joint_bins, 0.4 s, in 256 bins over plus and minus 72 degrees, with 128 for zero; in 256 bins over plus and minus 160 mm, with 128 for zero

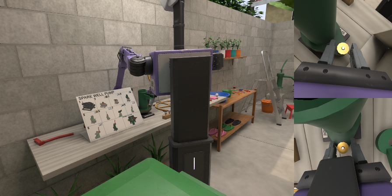R joints 84 -3 66 54 -33 -72 -62, 495 114 882, -26 35 -90, 81 59 0, 39. L joints 112 8 -14 91 70 -81 35, 418 240 882, -31 -66 -69, -90 43 0, 39. Torso joints 822. Base. Camera -929 364 1282, 96 -16 -23, -17 -98 -5

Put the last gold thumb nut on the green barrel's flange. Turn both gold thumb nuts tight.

135 138 121 150 120 157 152 46 121 120 129 112 116 113 130 46 129 128 128 128
